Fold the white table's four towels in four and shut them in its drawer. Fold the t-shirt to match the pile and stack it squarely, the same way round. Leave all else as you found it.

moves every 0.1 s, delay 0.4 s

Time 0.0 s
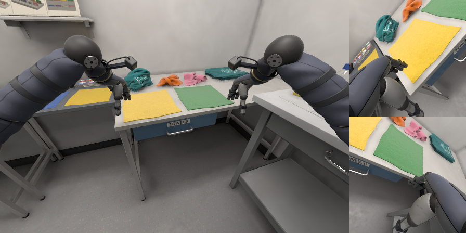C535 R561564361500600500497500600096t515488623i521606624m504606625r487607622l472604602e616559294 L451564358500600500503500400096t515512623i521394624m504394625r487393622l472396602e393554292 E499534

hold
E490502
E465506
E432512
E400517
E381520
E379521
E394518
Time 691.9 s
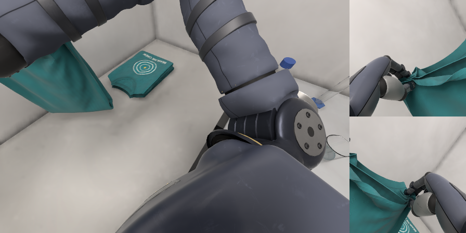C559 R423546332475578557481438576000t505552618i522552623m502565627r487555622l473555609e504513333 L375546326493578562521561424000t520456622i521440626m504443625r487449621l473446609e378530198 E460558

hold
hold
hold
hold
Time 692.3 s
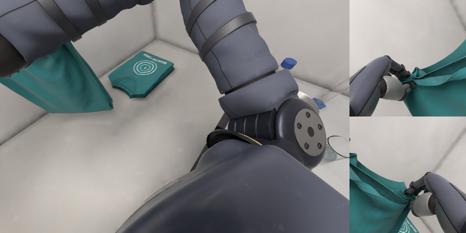C559 R423546332475578557481438576000t505552618i522552623m502565627r487555622l473555609e504513333 L375546326493578562521561424000t520456622i521440626m504443625r487449621l473446609e378530198 E460558

hold
hold
hold
hold
hold
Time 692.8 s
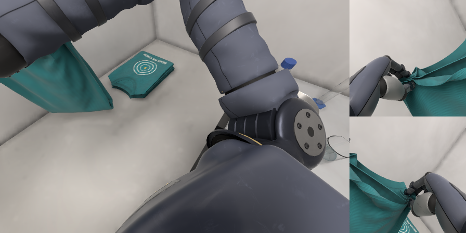C559 R423546332475578557481438576000t505552618i522552623m502565627r487555622l473555609e504513333 L375546326493578562521561424000t520456622i521440626m504443625r487449621l473446609e378530198 E460558

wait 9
E509495
E534480
E567462
E596446
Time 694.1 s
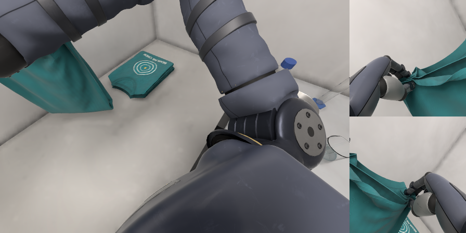C559 R423546332475578557481438576000t505552618i522552623m502565627r487555622l473555609e504513333 L375546326493578562521561424000t520456622i521440626m504443625r487449621l473446609e378530198 E460558

E608439
E600443
E573458
hold
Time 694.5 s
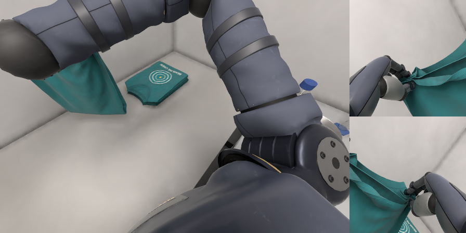C553 R442548343486578561494438578000t505552618i522552623m502565627r487555622l473555609e522515330 L393548345504578562508561422000t520456622i521440626m504443625r487449621l473446609e374532218 E470552

hold
hold
hold
hold
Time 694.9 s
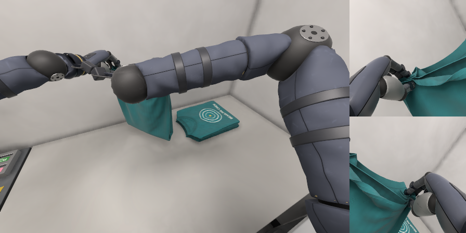C540 R491553356510578561525438574000t505552618i522552623m502565627r487555622l473555609e560520313 L447553377528578555477561425000t520456622i521440626m504443625r487449621l473446609e380537268 E493539

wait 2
B500500497
B500500488
B500500474
R502500500 L503500500 B500500460
R504500500 B500500449
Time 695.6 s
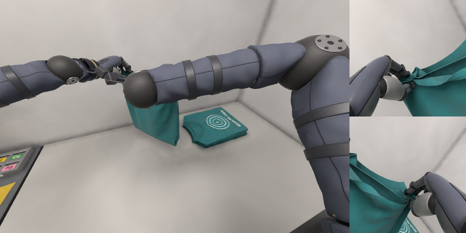C539 R496553356512578561528438573000t505552618i522552623m502565627r487555622l473555609e563521311 L453553378530578554474561426000t520456622i521440626m504443625r487449621l473446609e382538272 E495538

B500500440
L502499500 B500500433
L501499500 B500500428
R501499499 B500500426
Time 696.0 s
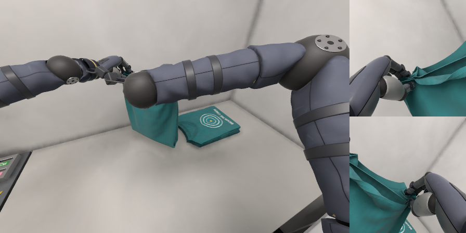C539 R496553356513578561528438573000t505552618i522552623m502565627r487555622l473555609e564521311 L453553378530578554474562426000t520456622i521440626m504443625r487449621l473446609e382538272 E495538

B500500427
B500500430
B500500436
B500500444
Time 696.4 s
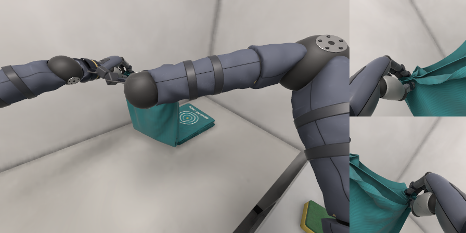C539 R496553356513578561528438573000t505552618i522552623m502565627r487555622l473555609e563521311 L453554379530578554474561425000t520456622i521440626m504444625r487449621l473446609e382538272 E495538

B500500454
L498499499 B500500466
R498500500 B500500479
L497499499
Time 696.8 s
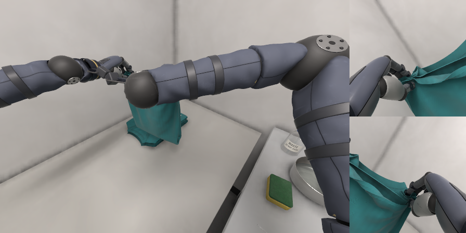C539 R496553356512578561528438574000t505552618i522551623m502565627r487555622l473555609e563521311 L453554379530579554474561425000t521456622i521440626m504444625r487449621l473446609e382538272 E495538

R497500499
L498500499
R500499499
hold
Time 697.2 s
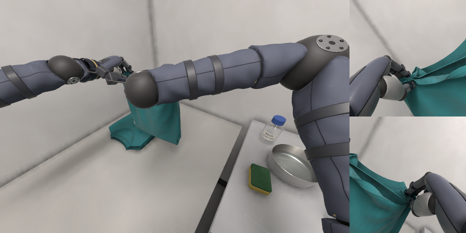C539 R496553356512578561528438574000t505552618i522551623m502565627r487555622l473555609e563521311 L453553379530579554474561425000t521456622i521440626m504444625r487449621l473446609e381538272 E495538

hold
hold
hold
hold
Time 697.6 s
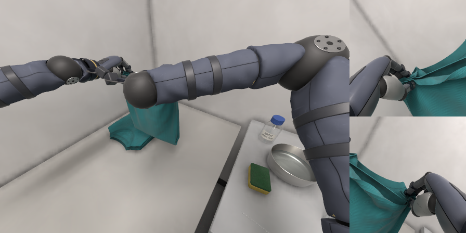C539 R496553356513578561528438573000t505552618i522551623m502565627r487555622l473555609e563521311 L453553378530578554474562426000t521456622i521440626m504444625r487449621l473446609e382538272 E495538

hold
hold
hold
hold
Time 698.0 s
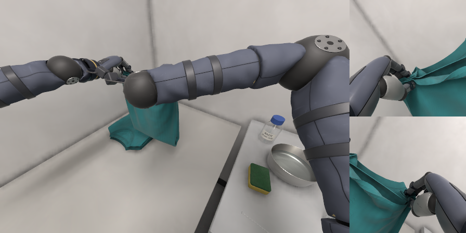C539 R496553356512578561528438573000t505552618i522551623m502565627r487555622l473555609e563521311 L453553378530578554474562426000t521456622i521440626m504444625r487449621l473446609e382538272 E495538

hold
hold
hold
R494501505501500500500 L494500506501501500500
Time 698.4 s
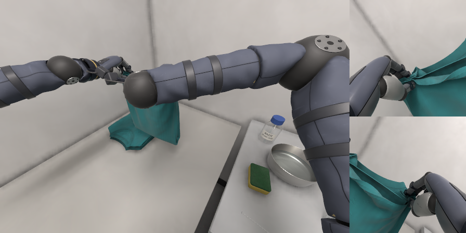C539 R496553356512578561528438573000t505552618i522551623m502565627r487555622l473555609e563521311 L453553378530578554474561426000t521456622i521440626m504444625r487449621l473446609e382538272 E495538

R487501511 L488501512502502500500
R480502516502500500500 L482503519503502499500
R476503520503500501500 L477503524503503499500
R474504522503500501500 L475503526504503499500
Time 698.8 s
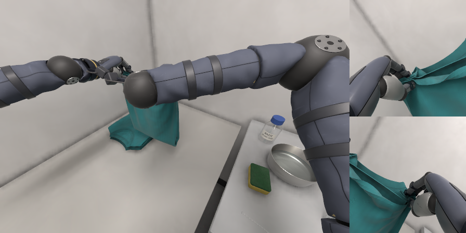C539 R496553356512578561528438573000t505552618i522551623m502565627r487555622l473555609e563521311 L453553378530578554474561426000t521456622i521440626m504444625r487449621l473446609e382538272 E495538

R474503522504500500500 L476501526505503499500e502530513
R474503522504499500500 L476503526504503499500
R474503522504499501500 L474503526504503499500
R474502522504500501500e475522504 L475503525505503499500
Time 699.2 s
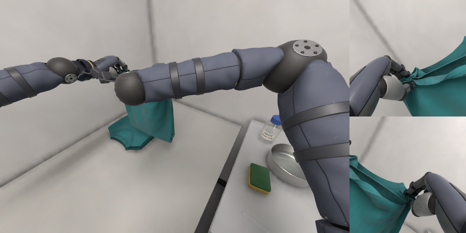C539 R488554363512577563529436572000t505552618i522551623m502565627r487555622l473555609e555523312 L446555386532576556472564429000t521456622i521440626m504444625r487449621l473446609e383538273 E495538

R474503521503500501500e474529505 L476503525505503500500
R475503522503500501500e474529502 L476503526505503500500
R476503521504499501500e473528500 L477503525504503499500
R481502516e478524499 L482503519503502500500
